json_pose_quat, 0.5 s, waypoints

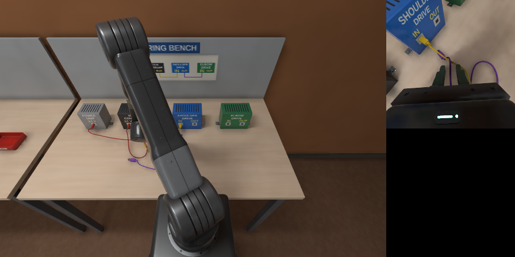R 474 103 54, 40 -51 -76, -79 -62 0, 26. Base. Head 0 48. Camera -89 1 777, 67 0 -74, 0 -100 0
{"arm": {"position": [0.474, 0.103, 0.054], "rotation": [0.150, 0.844, -0.412, 0.309], "gripper": 0.026}, "base": [0.000, 0.000, 0.000], "head": [-0.001, 0.837]}

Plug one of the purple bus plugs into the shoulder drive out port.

{"arm": {"position": [0.474, 0.103, 0.051], "gripper": 0.000}}
